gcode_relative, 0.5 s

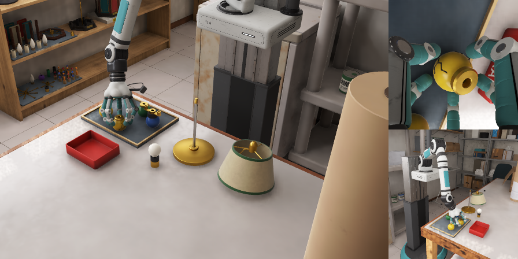R 578 -147 40, 35 34 -87, 86 -50 15, 62, tips 0 -39 147, 37 -12 146, 23 31 146, -23 31 146, -37 -12 146. Base. Camera 1581 910 1005, -67 -48 -57, -60 80 4

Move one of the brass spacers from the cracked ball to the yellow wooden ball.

G91 G1 X-16.1 Y-15.3 Z43.3 A-2.4 B1.3 C2.3 S50.2
M100 (thumb) 0.0 7.3 0.7
M100 (index) -5.9 2.4 0.4
M100 (middle) -2.8 -3.9 0.0
M100 (ring) 4.3 -5.4 0.0
M100 (little) 4.6 1.5 -0.1
